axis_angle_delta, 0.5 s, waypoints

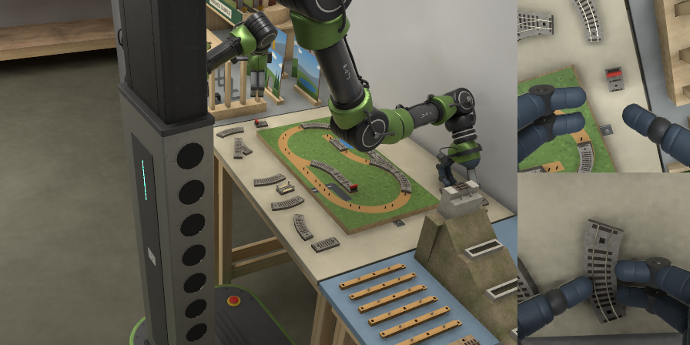R 595 -290 856, 0 -2 -100, 11 99 -2, 17, tips 0 -17 129, 12 17 131, -12 17 131. L 300 270 974, 0 0 -100, 50 87 0, 28, tips 0 23 130, 12 -22 131, -12 -22 131. Base. Camera -514 -960 1663, 47 69 -55, 84 -54 4

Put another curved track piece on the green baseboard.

right position: 0.0 0.0 2.0; gripper: 0.2; thumb: 0.0 0.7 -0.3; index: 0.0 -0.4 -0.2; middle: 0.0 -0.5 -0.3
left position: 0.0 0.0 0.0; gripper: 2.8; thumb: 0.0 0.0 0.0; index: 0.0 0.0 0.0; middle: 0.0 0.0 0.0
base: 0.0 0.0 0.0
